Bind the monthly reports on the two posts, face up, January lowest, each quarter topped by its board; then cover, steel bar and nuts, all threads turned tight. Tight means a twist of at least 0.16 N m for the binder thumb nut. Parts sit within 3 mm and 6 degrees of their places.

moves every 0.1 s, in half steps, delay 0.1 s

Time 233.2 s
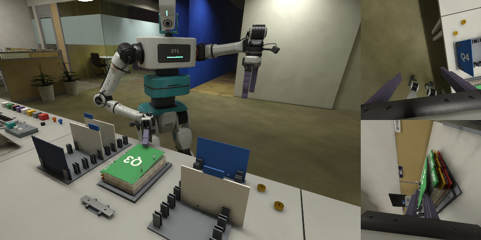C522 R457609432512510401500600510016e380579519 L576557469500600500448500415128e595502540

R491490555498464496500
R495464536500472496500
R501434515500480500511
R518414505495486509500
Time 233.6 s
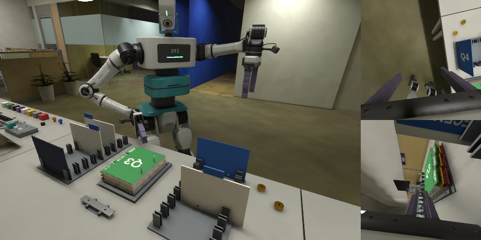C522 R455603443538510408500599510016e364565514 L576556469500600500448500415128e595502540

R534406502493490517500
R539406479486490522500e495488467
R536412454482488526500e498486445
R522426430480486527500e492466428
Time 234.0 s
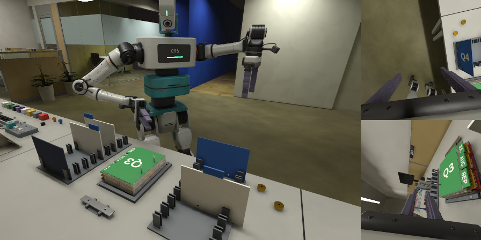C522 R462584441545509411486599502027e359559508 L576556469500600500448500415128e595502540

R505438418481486529500e485438416
R483448413481488531500
R465458417484490532500
R451472426485494534500
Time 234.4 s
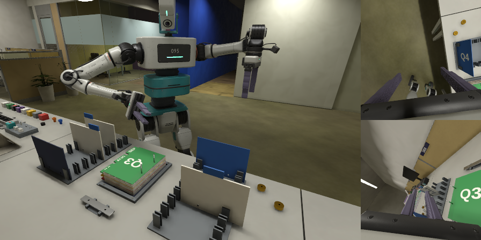C522 R461571423552508415464592486027e356545491 L576556469500600500448500415128e595502540

R444482438485496534500
R436492458485498534500e537336420
R426498475485498534500e549354441
R409502495485498534500e554372461
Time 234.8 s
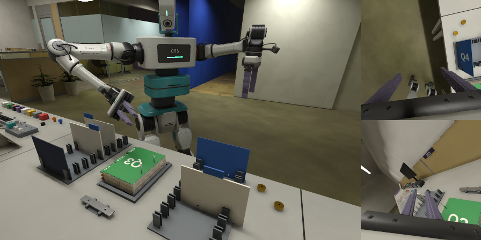C522 R449568411553512416443578475027e359510473 L576557469500600500448500415128e595502540

R398506513488494535500e555388476
R397508529491488533500e550406489
R399506539496484533500e548426495
R402506549498482532500e546442494
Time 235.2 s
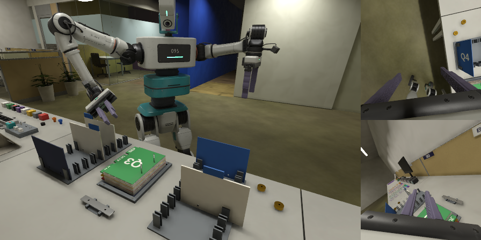C522 R430568414555517418429562466027e371485467 L576557469500600500448500415128e595502540

R404506554499480531500e537462494
R406508558500478529500e529478491
R407508560502476528500
R408508562502474528500
